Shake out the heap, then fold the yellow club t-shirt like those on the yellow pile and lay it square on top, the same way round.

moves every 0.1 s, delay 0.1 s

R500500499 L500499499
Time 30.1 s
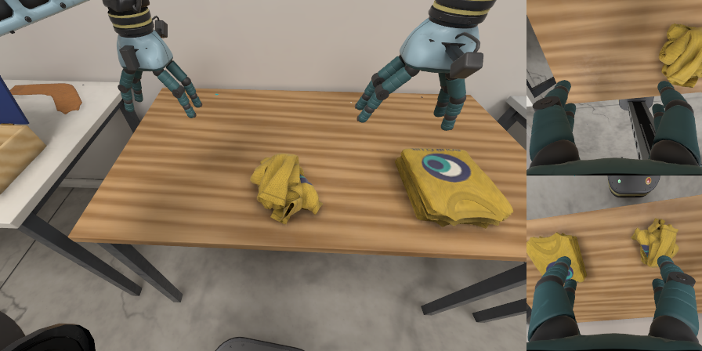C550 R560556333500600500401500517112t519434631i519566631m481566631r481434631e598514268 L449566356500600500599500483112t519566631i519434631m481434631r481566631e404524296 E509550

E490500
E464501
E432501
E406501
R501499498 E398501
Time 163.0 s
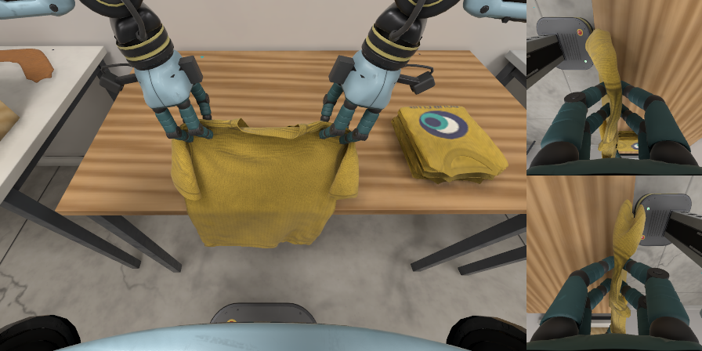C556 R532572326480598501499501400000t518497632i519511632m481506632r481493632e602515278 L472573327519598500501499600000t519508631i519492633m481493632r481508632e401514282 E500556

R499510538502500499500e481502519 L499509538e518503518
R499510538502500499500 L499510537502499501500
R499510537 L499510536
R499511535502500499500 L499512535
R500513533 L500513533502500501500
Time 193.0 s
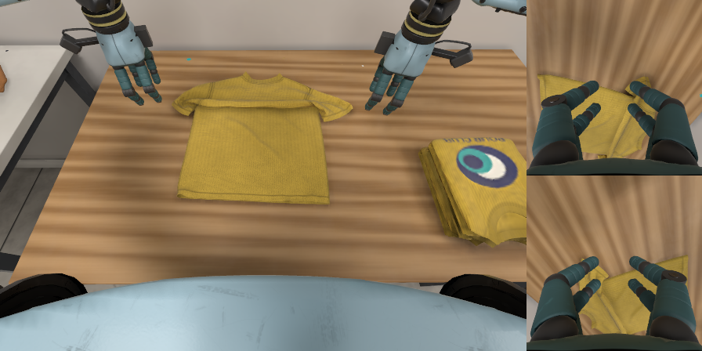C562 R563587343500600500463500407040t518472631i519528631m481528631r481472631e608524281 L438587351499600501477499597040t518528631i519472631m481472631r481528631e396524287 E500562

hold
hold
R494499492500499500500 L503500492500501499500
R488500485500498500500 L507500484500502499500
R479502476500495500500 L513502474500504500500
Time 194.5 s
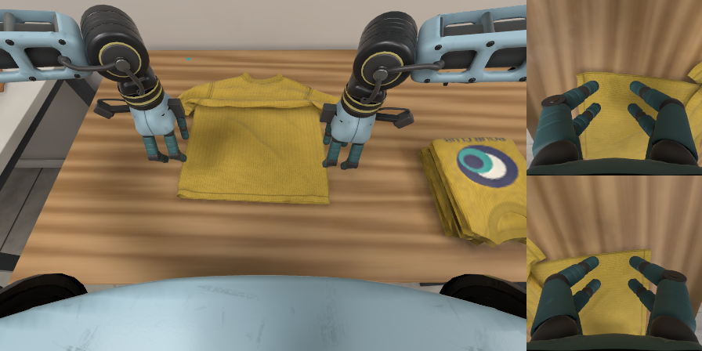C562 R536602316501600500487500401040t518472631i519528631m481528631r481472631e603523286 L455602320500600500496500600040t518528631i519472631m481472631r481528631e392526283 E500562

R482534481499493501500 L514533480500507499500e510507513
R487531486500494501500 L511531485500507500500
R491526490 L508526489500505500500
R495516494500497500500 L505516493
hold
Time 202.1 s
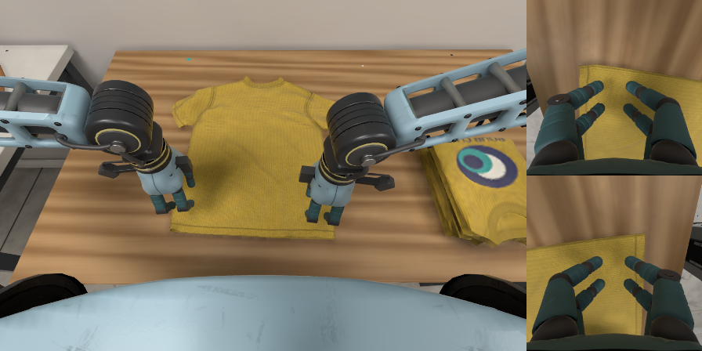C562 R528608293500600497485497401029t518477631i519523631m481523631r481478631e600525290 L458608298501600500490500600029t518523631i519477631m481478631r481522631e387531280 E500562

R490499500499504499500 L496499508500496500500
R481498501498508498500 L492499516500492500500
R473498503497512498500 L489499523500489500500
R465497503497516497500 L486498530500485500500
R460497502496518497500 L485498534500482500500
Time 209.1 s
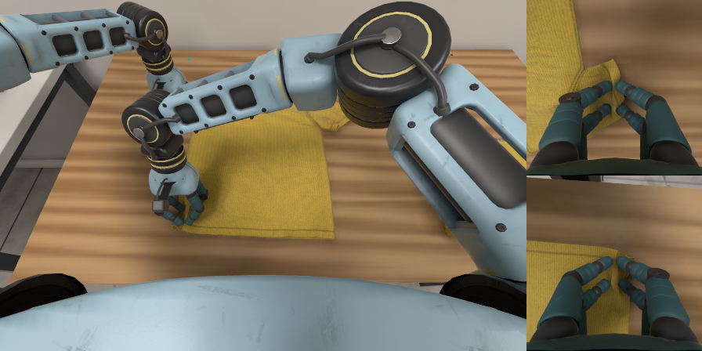C562 R459617291498593464400496496000t518492631i519509631m481512631r481487630e532539301 L444618366500600500400500505001t518508631i519491631m481489630r481510631e410540301 E500562

R503501499t500505500i500495500m500495500 L503502499t500494500i500506500m500504501r500495500
R503501499t500506500i500494500m500495500r500503501 L504502499t500493499i500507499m500505500r500494500
R503502498i500493499m500495500r500503501 L504502499t500498499i500503499m500506500
R503502498m500494500r500504501 Lm500507499
Ri500492498m500494499r500505500 Lt500494497i500506497m500503498r500494497
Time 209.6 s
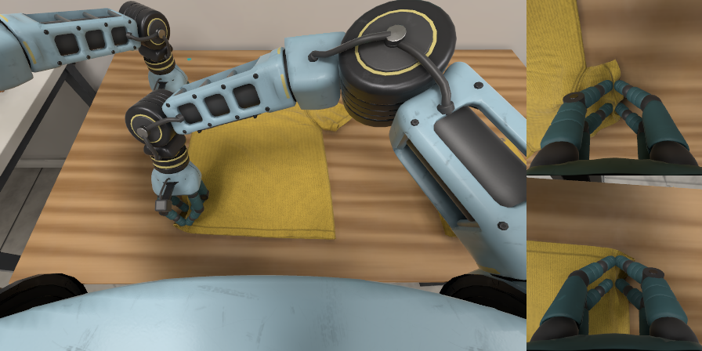C562 R460617291498593465400496496000t518495633i519508633m481509632r481491631e533539302 L445618366500600500400500505000t518507633i519491633m481492632r481509633e411540301 E500562

R502502499m500498499r500505500 L502502498t500484493i500521490m500517491r500479489
Rt500510495i500486493m500489495r500509496 Lt500475486i500534478m500530480r500466477
R501501499t500520489i500471483m500474485r500523487 L501501499t500470480i500542468m500538470r500459467
R501501499t500528482i500460470m500462473r500534475
Rt500529479i500458465m500459469r500537471 Lr500459468
hold
Rt500528480i500458466
hold
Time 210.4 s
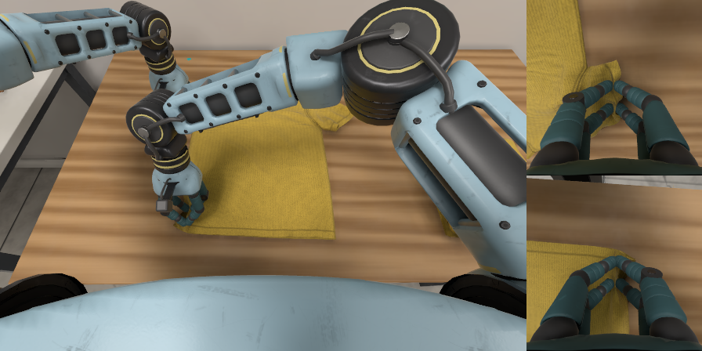C562 R461617291498593464400496496000t518498631i519507633m481509632r481493631e533538301 L445618365500600500400500505000t518506632i519491632m481493631r481508632e411540301 E500562

Rt500527481
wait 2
R501500499 L502497498
R502498499500500501500 L504493498501500500500
R503495499 L507487498502500500500
R504493499500500502500 L510481498
R504491499500500502500 L512477498503501500500
R505490499500500503500 L514475498
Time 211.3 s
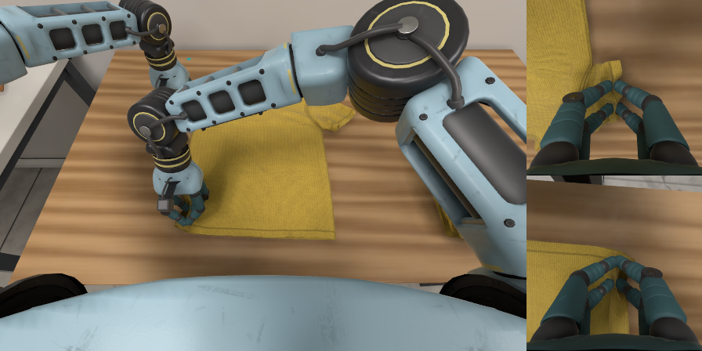C562 R462615291496593464400495496000t518498631i519507633m481508632r481493631e535537302 L448613365500600502400500505000t518506632i519491632m481493631r481508632e410537300 E500562

R505489499500500503500 L516475498503500500500
R506489500500500503500 L518475498503500500500
R506490499500500503500 L520476498503500500500
R507491499500500503500 L521476497503500500500
R507491498 L522477497503500500500
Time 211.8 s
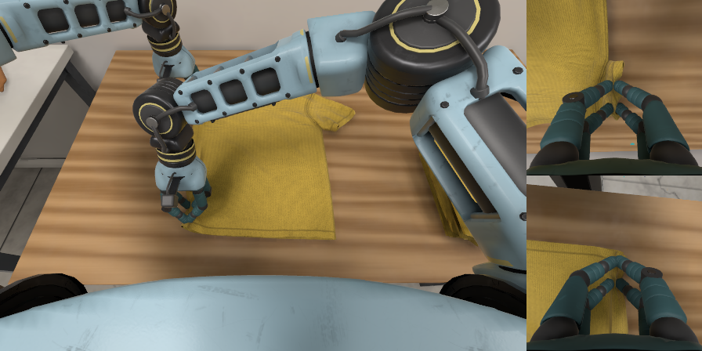C562 R463611291493593465401490496000t518498631i519507633m481509632r481493631e540534303 L455603365500600506400500505000t518506632i519491632m481493631r481508632e412532300 E500562

R508491499500500502500 L523479497503500499500
R508492499500500503500 L525481498503500499500
R508493499500500503500 L526484498504500499500
R509494499500500503500 L527486497504500500500
R509495498500500503500 L527488497504500500500
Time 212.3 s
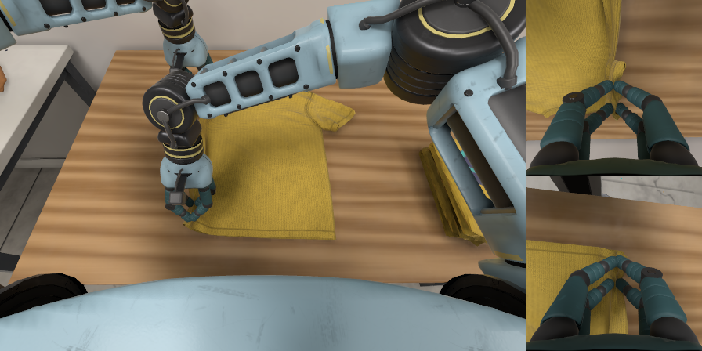C562 R466608291489593465401487496000t518498631i519507633m481509632r481493631e544532304 L464596364501599511400500505000t518506632i519491632m481493631r481508632e415529300 E500562

R509496498500500503500 L527490497
R508497498 L526492497503500500500
R507497499500500502500 L522494498
R506498499 L517496498502500500500
L511498498
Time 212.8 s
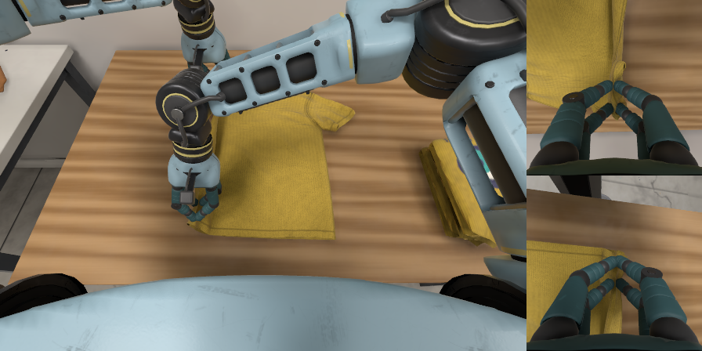C562 R469607290486593465401484496000t518498631i519507633m481509632r481493631e549531304 L474593363501599515400500505000t518506632i519491632m481493631r481508632e420527301 E500562

hold
hold
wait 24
R502499499500500501500 L504499499501500500500
R503500499 L509499499
R505500499500500502500 L515500498502501500500
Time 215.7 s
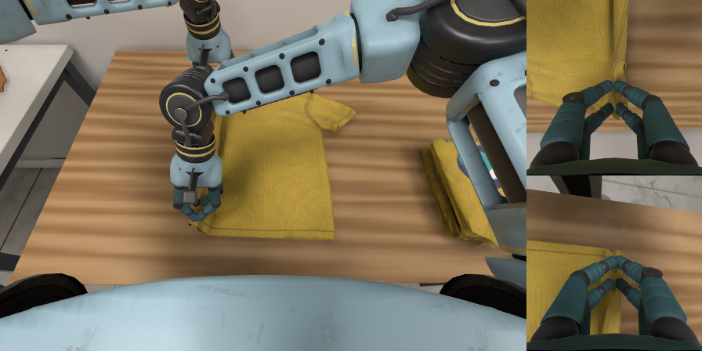C562 R469607290486592465401483496000t518498631i519507633m481509632r481493631e550531304 L475593363501599516400500505000t518506632i519491632m481493631r481508632e421527302 E500562

R507500499 L520502498503500500500
R508500499501500503500 L524503498503500500500
R508501499501499503500 L526504498504500500500
R509501499501499503500 L527506497504500499500
R508502498500499503500 L527508497504500499500
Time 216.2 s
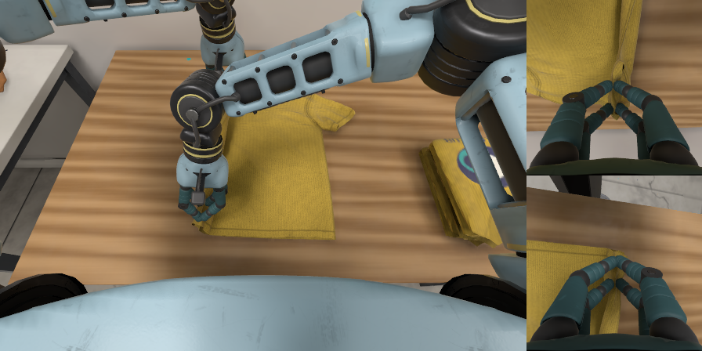C562 R472607290483592465402480496000t518498631i519507633m481509632r481493631e554531305 L484594363501598519400500505000t518506632i519491632m481493631r481508632e426527303 E500562

R508503498500500503500 L526511497504501499500e519502505
R508505499500500503500 L525513497504501500500
R508507499500500503500 L523516497503500500500
R507508499500500503500 L522518498503500500500
R507508499 L520520498503500500500
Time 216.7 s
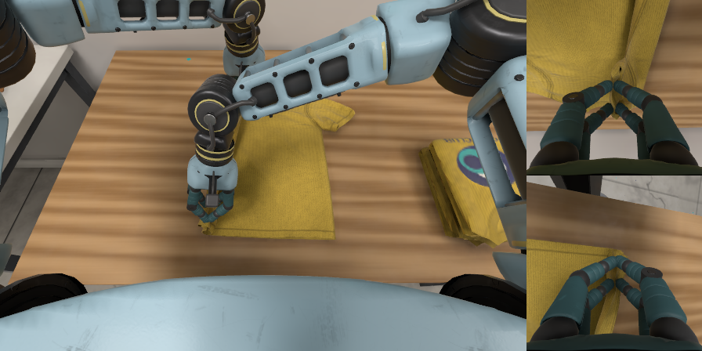C562 R475609290479591465403476495000t518498631i519507633m481509632r481493631e558532305 L494599362501597524400500506000t518506632i519491632m481493631r481508632e434528305 E500562

R506508499500500502500 L519521498504500500500
R506508498500500503500 L518521497504500499500
R505508498 L517521498504500499500
R504508499500500503500 L515522498503500499500
R504508499 L512521498503500500500
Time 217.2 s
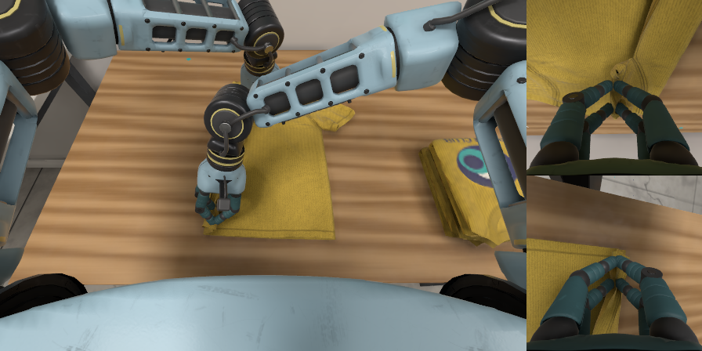C562 R477612290476591465404473495000t518498631i519507633m481509632r481493631e561534306 L501608362502596529400500506000t518506632i519491632m481493631r481508632e439532306 E500562

R503507499500500502500 L509518498
R502505499 L507513498502500500500
R501503499 L504508498
hold
hold
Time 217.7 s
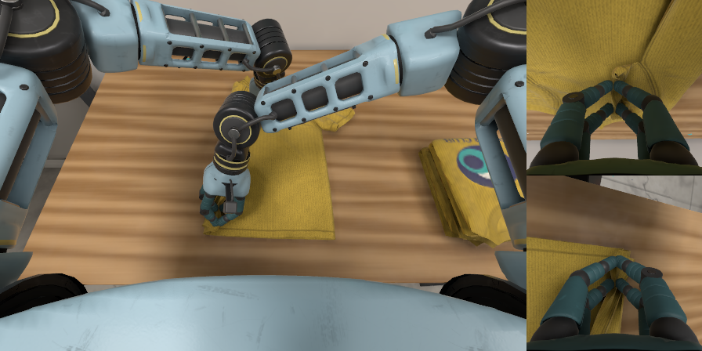C562 R478615290474590465405471495000t518498631i519507633m481509632r481493631e562535306 L504614362502595531400500506000t518506632i519491632m481493631r481508632e442535307 E500562

L500500499
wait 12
Rm500460469 Lt500471481i500541469m500537471r500460468
Rt500519487i500467476m500468478r500529480 Lt500478486i500533477m500529479r500468477
Rt500501496i500489491m500489492r500509493 Lt500496495i500512492m500509493r500489492
Rt500486499i500509497m500507498r500491499 Lt500511499i500493498m500491499r500508498
Rt500485500i500513499m500511499r500488500 Lt500513499i500489499m500488500r500512499
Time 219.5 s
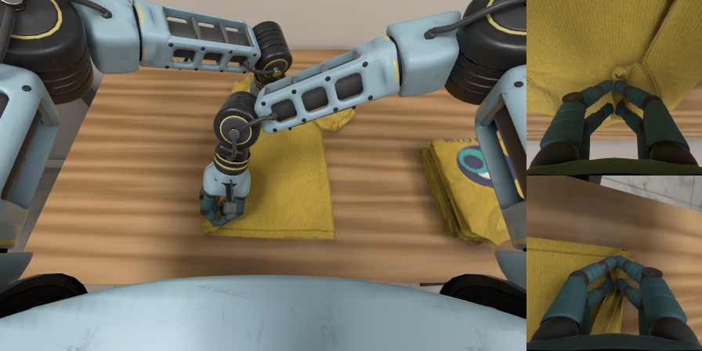C562 R478615290474590465405471495000t518495631i519506632m481509631r481492630e562535306 L504615362502595531400500506000t518507631i519492631m481492630r481508632e442535307 E500562

Rm500513500r500486501 Lt500514501i500486500m500486501r500514500
Rt500493501m500509501r500491501 Lt500507501i500491501m500491501r500509501
Rm500503500r500497500 Lt500501500i500497500m500497500r500503500
hold
Rm500499500r500501500 Lt500497499i500503499m500504499r500496499
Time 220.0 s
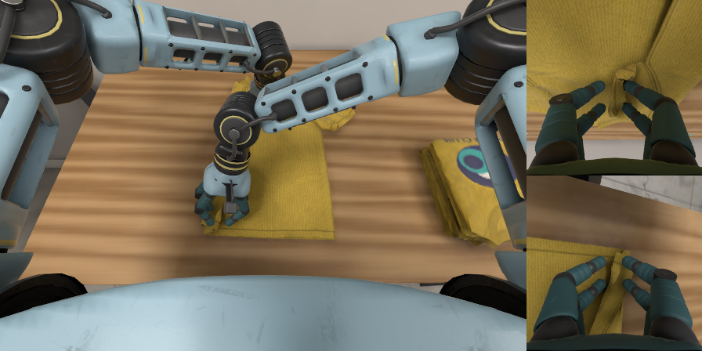C562 R478615290474590465405471495021t518481631i519519631m481520631r481480631e562535306 L504615362502595531400500506023t518519631i519480631m481480631r481520631e442535307 E500562

Lt500495499i500509498m500509498r500491498
Lt500492498i500513496m500513496r500487496
Li500510497m500510497
Lt500496499i500505499m500505499r500495499
Lt500499500i500500501m500500501r500500501
Lt500501501i500497502m500497502r500503502
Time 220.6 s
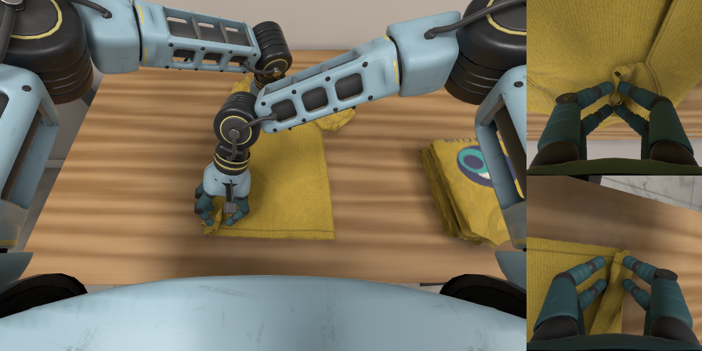C562 R478615290474590465405471495022t518481631i519519631m481519631r481480631e562535306 L504615362502595531400500506005t518512629i519491629m481490629r481509629e442535307 E500562

R500500499501500500500 Lt500502501m500497502
R499500499502501499500 Li500497501r500503501
R500500500502501497500 L500499499500500499500t500501501i500498501m500498501r500502501
R500499500503501495500 Li500498501m500498501r500502501
R500499500503501494500 L501499499501500498500i500498501
R501499501504502493500 L501500499501500498500
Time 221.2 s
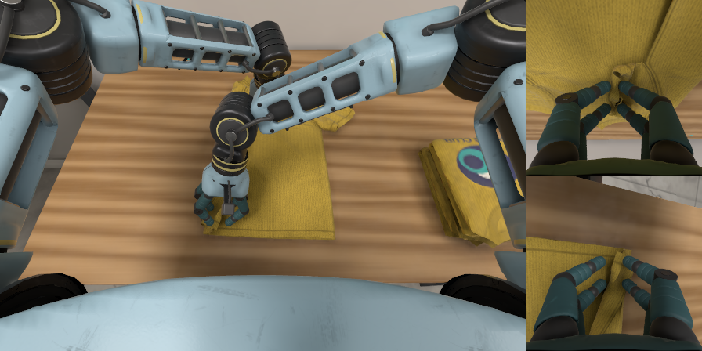C562 R478615290478592468403475495022t518481631i519519631m481519631r481480631e560533305 L504615362503595531400501506010t518514631i519487630m481487631r481512630e442535307 E500562

R501500500504502492500 L502500499501500498500
R502500500504502492500 L503500499500500498500
R502500500504501492500e483486495 L503499499500500498500
R502500500504501492500e480479492 L504499499500500498500
R502500500504502492500e477476490 L504499499501500498500
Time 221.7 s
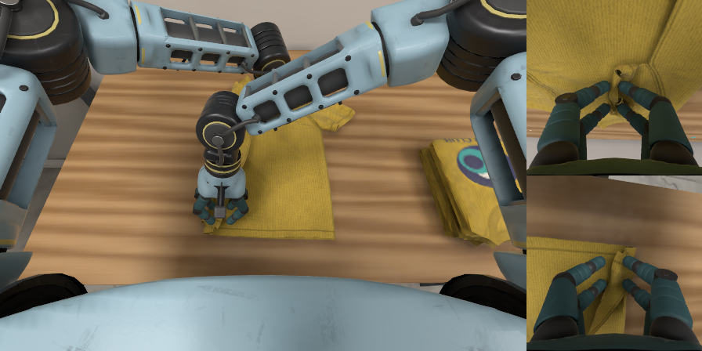C562 R478615291487596473401486496022t518481631i519519631m481519631r481480631e553527304 L505615362505595531400504506011t518514631i519487631m481487631r481513630e441535307 E500562

R503500500505502492500e477476488 L504499498501500498500
R504500500505502492500e478479488 L505499498501500498500
R504500500505502492500e477479486 L505499499501500498500
R508500500505501492500e481479486 L507499499501500497500
R512500499505501493500e485478485 L509500498501500497500
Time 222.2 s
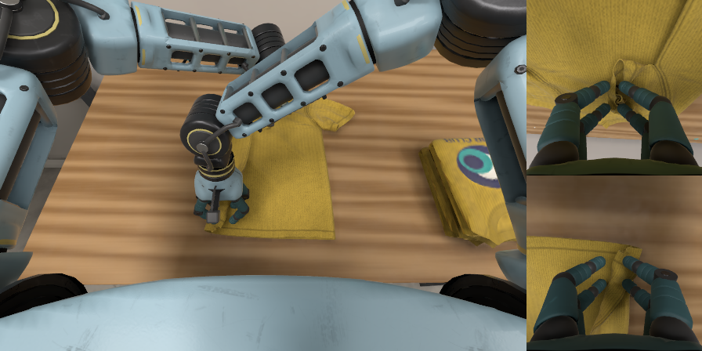C562 R480615291497598480400497499022t518481631i519519631m481519631r481480631e544518299 L507615362508594533400507506011t518514631i519487631m481487631r481513630e442535307 E500562

R519500498506500494500e489476484 L512500498502500496500
R525501498506500495500e493474482 L516500498502500497500
R531501497506500494500e495473481 L517499498503500496500
R532501497506500494500e495475480 L517499498
R529500497506500495500e495478481 L515499498502500497500
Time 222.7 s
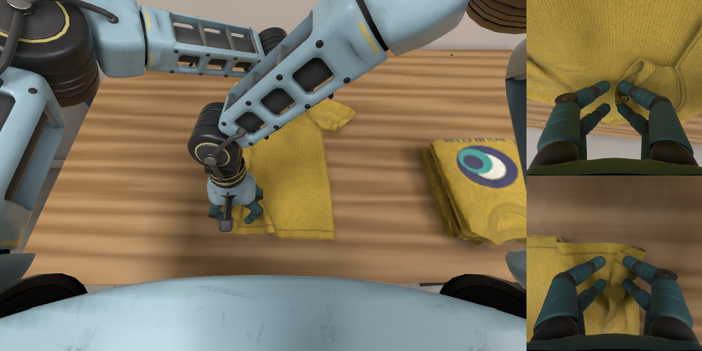C562 R490616291505599488400505499022t518481631i519519631m481519631r481480631e541507291 L513615361513593535401511506011t518514631i519487631m481487631r481513630e444536307 E500562

R525500498506500495500e495482483 L512498498502500497500
R519494499e501485487 L509494498
R515488500 L506489498
R512482500 L504484498t500506500i500494500m500494500r500507500
R509478501 L503480498
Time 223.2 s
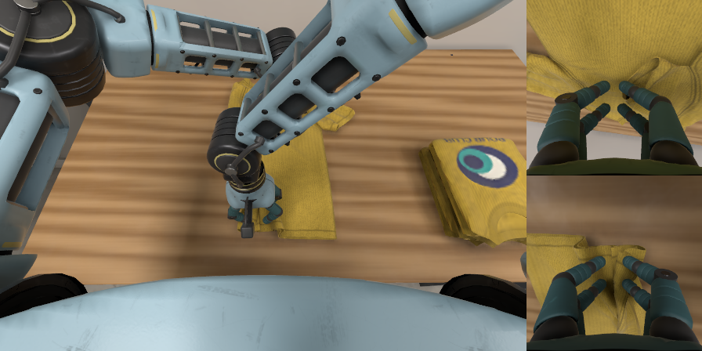C562 R498613291509599493400509499022t518481631i519519631m481519631r481480631e542500286 L517612361515592536401514506012t518514631i519486631m481486631r481513631e445535307 E500562

R506482501 L502483498
R503489500
hold
R500498499
hold
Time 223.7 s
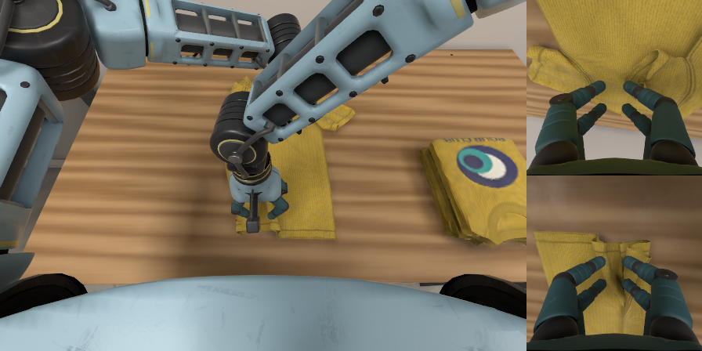C562 R500608291510599493400510499022t518481631i519519631m481519631r481480631e546498284 L517608361515592536401514506022t518519631i519481631m481481631r481519631e445533307 E500562

hold
R506495500501499501500t500499500e504494495 L494494498499501502500m500499500
R512490502502498502500t500498500i500502500m500502500r500498500e510488489 L487487497498502504500t500502500i500498500m500498500r500502500
R521482504503496504500e524483485 L476478495496503506500
R528477506503494505500t500497500i500504500m500504500r500497500e537482484 L468471492495505509500t500503500i500496500m500497500r500503500
R535474509504492506500e549484484 L460469490493506511500
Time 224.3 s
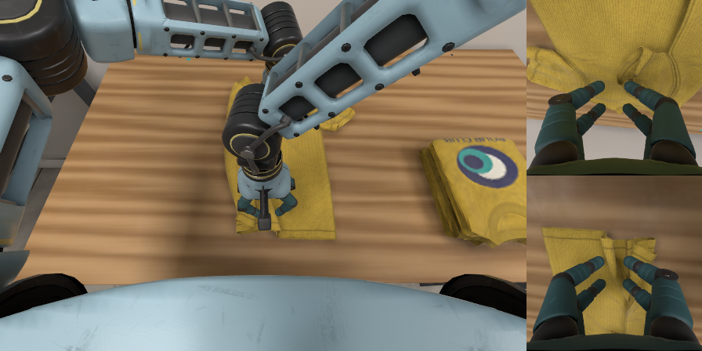C562 R505604293506600496400506496026t518479631i519521632m481521631r481479631e552493280 L511602360511594533401509508026t518521631i519479631m481479631r481521631e441530306 E500562

R539475511504492506500m500502500 L454470488492507512500
R542479512503491505500 L450477486492508510500
R542483513502491503500 L447483484493509507500
R542487514501491501500e550505491 L445488482493510505500
R541489515500491500500e553513495 L444491480493510503500
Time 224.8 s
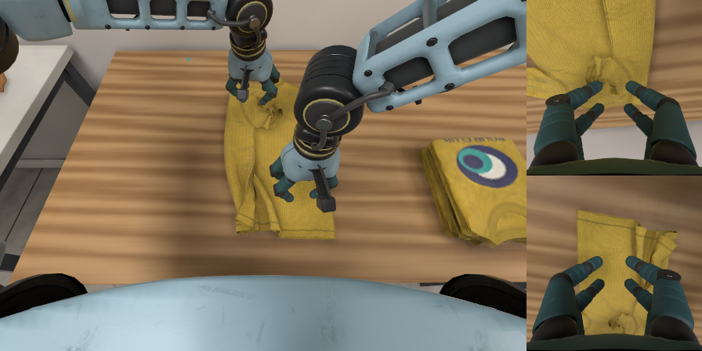C562 R521595298499600500401499484029t518477631i519523632m481523631r481477631e574490274 L491593355503597524402498520030t518523631i519477631m481477631r481522631e426524302 E500562

R542490516500491499500e557522498 L443493478493510503500
R543491517500492499500e559530498 L443494477493511502500
R543492518501492498500e558535497 L443494475493511503500
R543493518501492498500e555539495 L443495473492511502500
R543493519501491498500e550541493 L442496471492511503500
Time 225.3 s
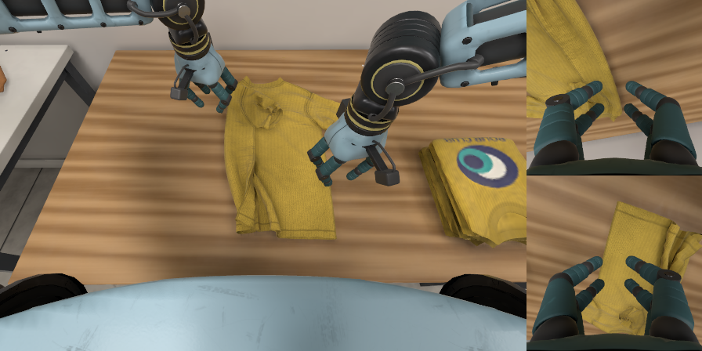C562 R538592305499600500404499472030t518477631i519523632m481523631r481477631e598501272 L468591346503599515406498534030t518523631i519477631m481477631r481523631e405523293 E500562

R543494520500492499500e546543492 L441496470493511502500
R543496521500492499500e540543491 L441497468493511502500
R543497521500492499500e534542490 L441497467493511502500
R541498520501492498500e527538490 L443499467493510503500
R538498519501493498500e520532491 L448499468494509503500
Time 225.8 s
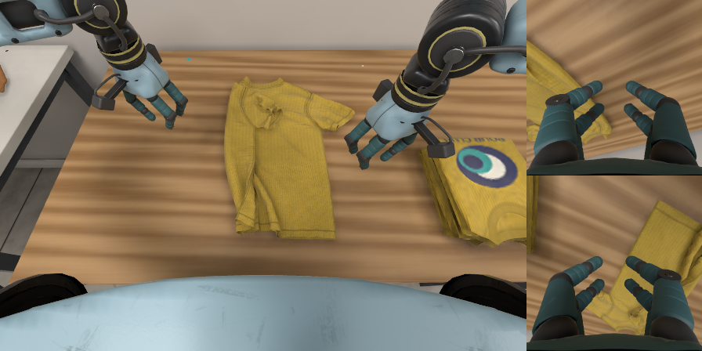C562 R555590313498600500408498460030t518477631i519523632m481523631r481477631e615519267 L445590334502600506412499548030t518523631i519477631m481477631r481523631e388528279 E500562

R531499516500494498500e514526495 L457500473494507502500
R524499513500496499500e510520496 L466500478495506502500
R516499508e505513499 L479500486
L489500492
R503500501
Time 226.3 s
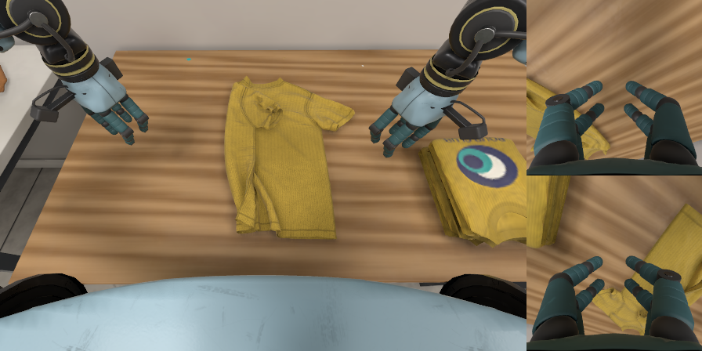C562 R564590318499600500411499455030t518477631i519523632m481523631r481477631e619527265 L432590326500600500416500555030t518523631i519477631m481477631r481523631e381532269 E500562

hold
L499499499500500500500
hold
hold
R500499498500499500500 L502500498500503500500
R499499497e500504502 L503500497500506499500
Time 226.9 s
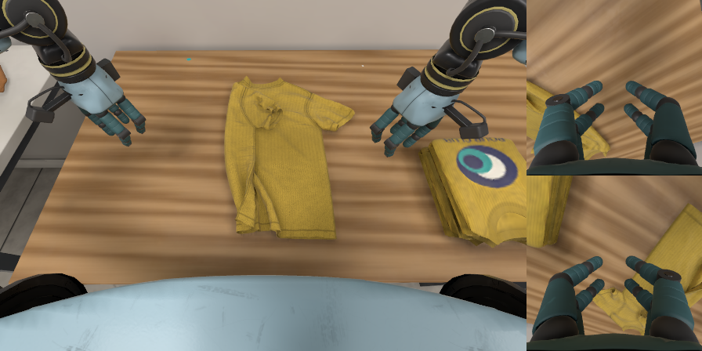C562 R564590318500600500411500455030t518477631i519523632m481523631r481477631e619527265 L432590326500600500416500555030t518523631i519477631m481477631r481523631e381532269 E500562

R497500496500498500500e500505503 L505500496499510499500
R496500495500498500500i500499500e500506503 L507500495499514498500m500501500
R494500495500497500500 L509500493499517498500i500501500m500500501
R494500494500497500500 L511500492499520497500m500500501
R493501493499497500500 L511500491498521497500m500499500
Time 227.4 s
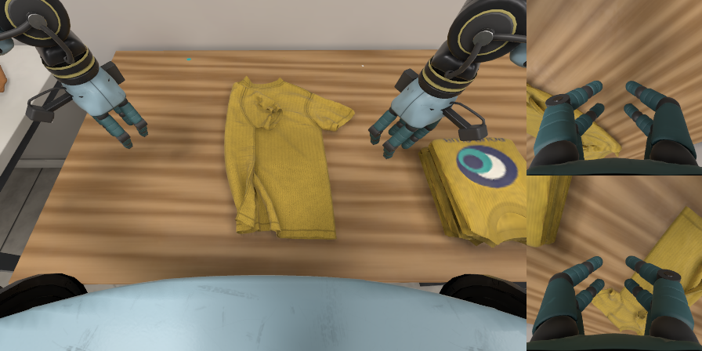C562 R562590317500600500412500453029t518477631i519523632m481523631r481477631e619528266 L434590324502600499427502568030t518523631i519477631m481478631r481523631e381532269 E500562

R493501492499497500500t500501500m500499500 L512501491498521497500m500501499
R492502492499497500500 L512501491498521497500t500496499i500505499m500507498r500495499
R492502492500496500500 L513501491498522497500t500501500i500499500m500501499r500501500
R492502492500496500500 L513501491498522497500t500497499i500504499m500505499r500496499
R492502492r500501500 L513501490498522497500t500501501i500500501m500499501r500500501
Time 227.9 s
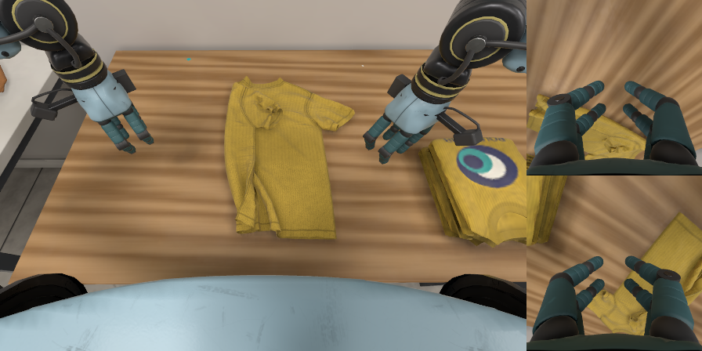C562 R559590314500600499414499449028t518478631i519522631m481522631r481477631e619528267 L439590321505600495451507587026t518521630i519479630m481481630r481521630e381532271 E500562

R492502492499497500500 L513502490498522497500i500499501m500498501r500501501
R491503492499497500500 L513502490499521497500e504495505
R491503492499496500500 L514502490499521497500e505497507
R491503492t500501500i500498499 L514502490499521497500t500499500i500501500r500500501e505496507
R491503491500497501500i500499500m500499500r500501500 L515503489498522497500i500501500r500499500
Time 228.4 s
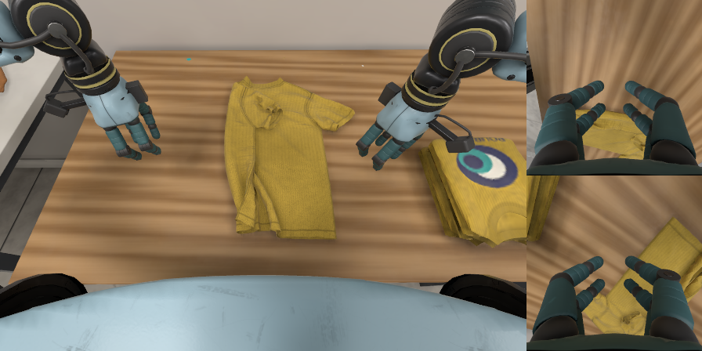C562 R556592311500600498417499445028t518478631i519522631m481522631r481478631e618527269 L445591317507599491479510597027t518522631i519478631m481479631r481522631e383532273 E500562

R491504491500497501500 L515503490498522497500r500499500
R491504491500496500500 L515503489498522497500
R491504491499496500500t500501500i500499500 L515503489498521497500m500501500
R491505491499497500500m500499500 L515504489498521497500
R490505491499497500500 L515504489498521497500
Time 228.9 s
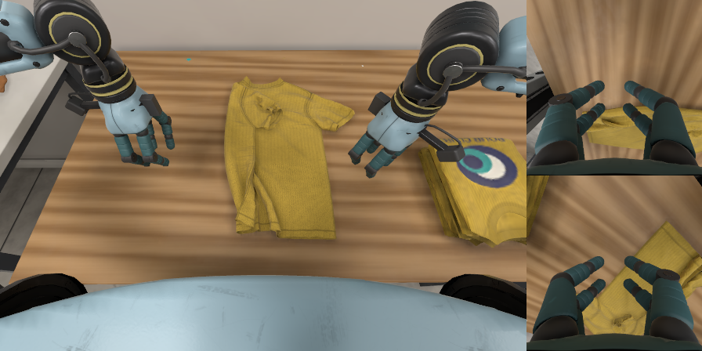C562 R552594308500600497420499441025t518479631i519521631m481521631r481479631e616527270 L451593313507599486510513599025t518521631i519479631m481479631r481521631e385531277 E500562

R490505491500497500500 L516504489499522497500
R490505491500497501500r500501500 L516504489499522497500t500499500r500499500
R490505491500497501500 L516504489499522497500
R490505491499496501500 L516504489498522497500
R490506491499496500500 L517504489498521497500
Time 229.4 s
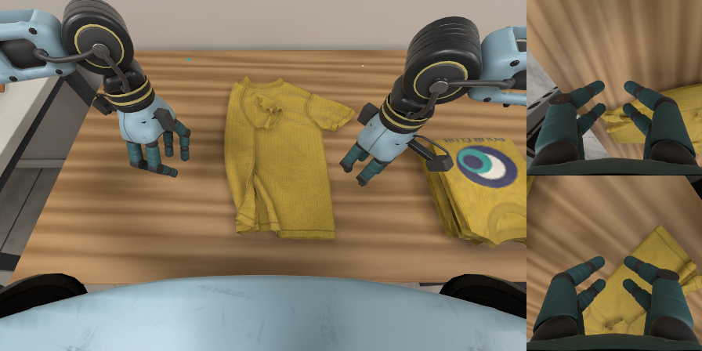C562 R548596305500600497422498437024t518480631i519521631m481521631r481480631e615526273 L457595309505598482540514591025t518520631i519479631m481480631r481520631e388531281 E500562

R489506491499496500500t500501500i500498500 L517505489498521497500i500501500
R489506490i500499500m500499500 L517505488498521497500e513497513
R489506490500497500500 L517505488498522497500
R490507490500497500500 L517505488498522497500
R489507490499497500500r500501500 L517505488498521497500t500499500i500501500m500501500r500498500
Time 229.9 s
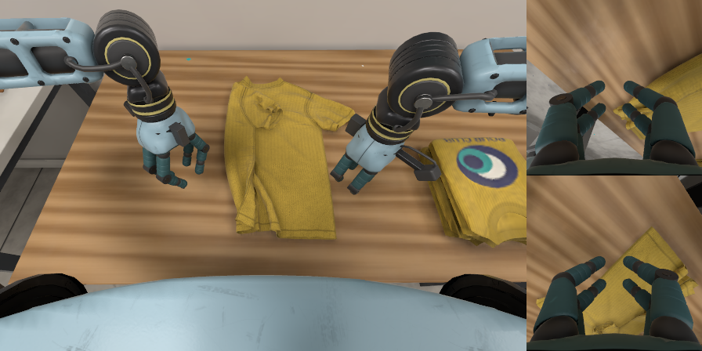C562 R544598302500600496425498434023t518481631i519520631m481520631r481480631e612525276 L464596304503597478565515574024t518520631i519480631m481480631r481520631e394530287 E500562

R489507490499497501500 L517506488498521497500r500499500
R489507490499496501500 L518506488498521497500
R489507490e491496509 L518506488499522497500
R489508490500496500500 L518506488498521496500
R489509490501496500500 L518507488497521495500
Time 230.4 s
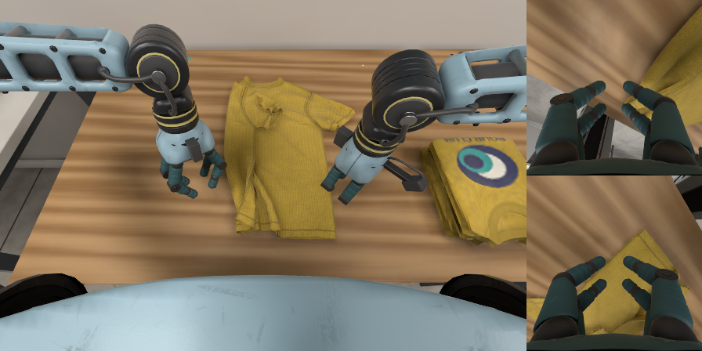C562 R539601298500600495428497430022t518481631i519520631m481520631r481481631e609524280 L471599300499597475585514551022t518519631i519481631m481481631r481519631e400531292 E500562

R488511490501495500500 L518509488496521494500
R488513490502495500500 L519511487496521494500
R487515489502495500500 L519513487496520493500
R487517489502495501500 L520515487496520493500
R487518488502495501500 L520516487496520493500
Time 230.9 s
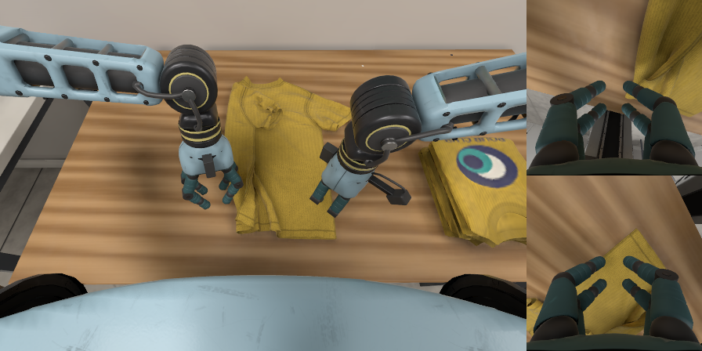C562 R534607294501600497433499426022t518481631i519520631m481520631r481481631e604524285 L478603295499595470597509523022t518519631i519481631m481481631r481519631e406535298 E500562

R488518489502496501500 L520515487496519494500
R489517490502496500500 L518514488496517494500
R490514491502496500500 L515512490497514495500
R492511493 L511509492498511496500
R495507495 L507506494
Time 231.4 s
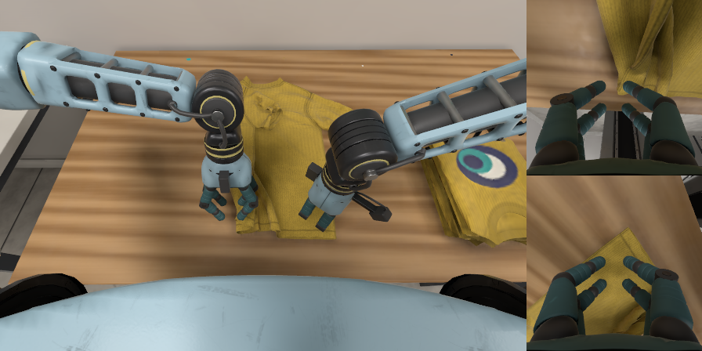C562 R530614291501600500438500422022t518481631i519520631m481520631r481481631e598526291 L486609290498594465600502499022t518519631i519481631m481481631r481519631e413540302 E500562

hold
L501501498500501499500
hold
hold
L500499499
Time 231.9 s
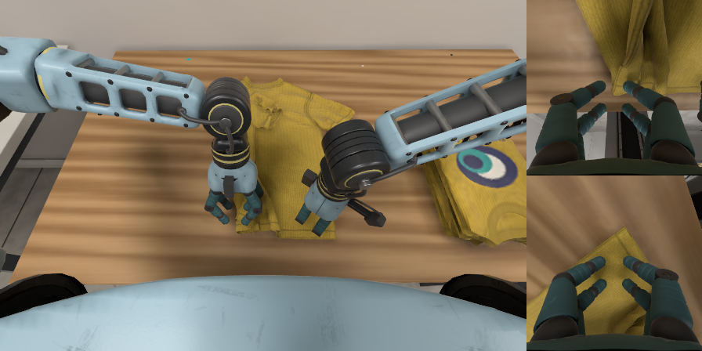C562 R529615290501600500438500421022t518481631i519520631m481520631r481481631e597526292 L487610289498593464600500494022t518519631i519481631m481481631r481519631e414541303 E500562

L500499499500500499500
L499499499500500498500
L498500499500500495500
R499500500 L497500499500500493500e485500493
Re499497500 L497500499499500490500
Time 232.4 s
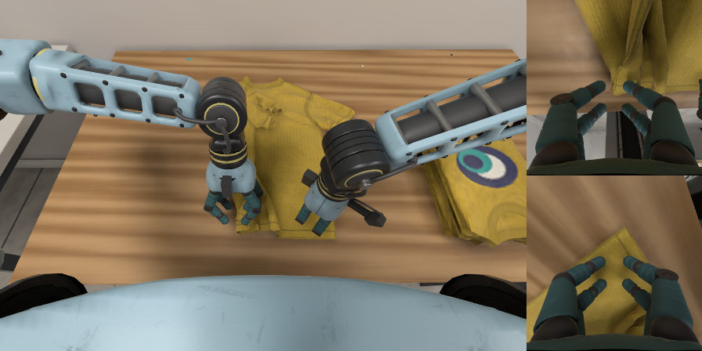C562 R529615290501600500438500421022t518481631i519520631m481520631r481481631e597526292 L487610289502593464600496494022t518519631i519481631m481481631r481519631e411541301 E500562

L497499499499500489500
R499500499 L497499499499500488500
R499501499 L497500499499500487500
R499502499 L498500499499500487500
R499502500500500501500 L498500498500500487500
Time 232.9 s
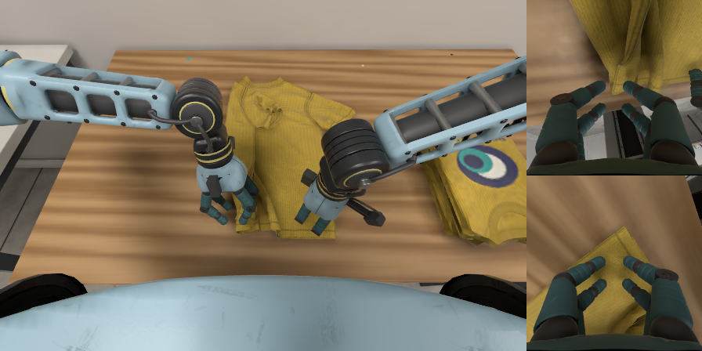C562 R529615290501600500438500421022t518481631i519520631m481520631r481481631e596526292 L486610289518591463598479494022t518519631i519481631m481481631r481519631e403543297 E500562

R499503500 L498500498500500487500
R500503499 L498500497500500487500
R500504499 L498500498499500487500
R500504499 L499501498499500489500
R500504499 L501504498499500491500
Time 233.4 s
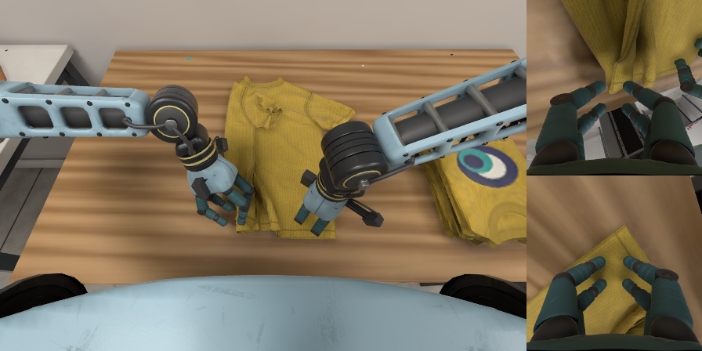C562 R529617290500600500438500421022t518481631i519520631m481520631r481481631e597527292 L486610289534586462592462495022t518519631i519481631m481481631r481519631e395547291 E500562

R500505499 L503509497
R500505499 L503510498
L502508498
hold
hold
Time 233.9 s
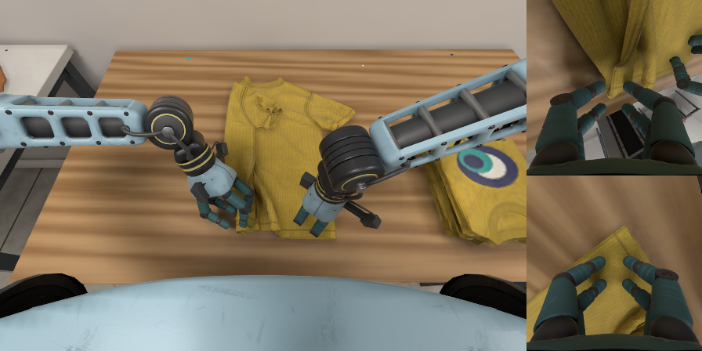C562 R528618290500600500438500421022t518481631i519520631m481520631r481481631e596527293 L486613288537584461590458495022t518519631i519481631m481481631r481519631e394550290 E500562

hold
Ri500499500
L501499499t500495500i500505500m500505500r500495500
hold
L502499499t500495500i500505500m500505500r500495500
L503500499t500495500i500505500m500505500r500494500
L503500499t500495500i500505500m500505500r500495500
